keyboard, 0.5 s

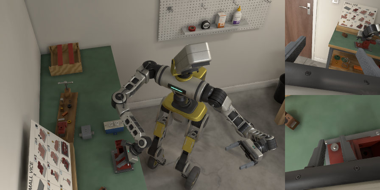R -128 1436 880, -69 70 -16, -22 0 97, 31. L 458 1247 793, -93 7 -37, -37 4 93, 110. Base. Camera 1497, 0 71 70, 100 0 0

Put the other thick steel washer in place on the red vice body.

R> a16 r116 w23 e1
